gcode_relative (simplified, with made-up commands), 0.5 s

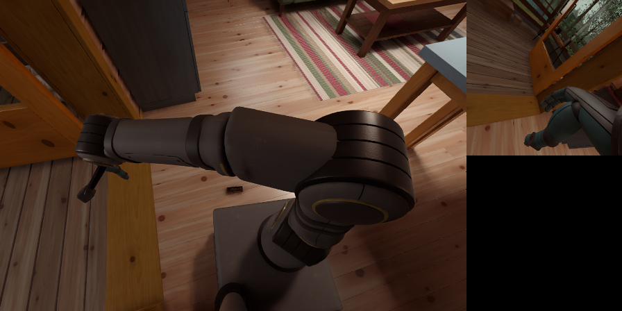R 254 399 724, 0 0 -100, 65 76 0, 52, tips 13 6 105, 20 72 106, 6 71 105. Base. Head -8 60. Camera 5 150 1158, 49 -7 -87, -14 -99 0

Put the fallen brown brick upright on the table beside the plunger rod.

G91 G1 X0.5 Y0.5 Z-43.2 A0.0 B0.0 C0.0 S52.5
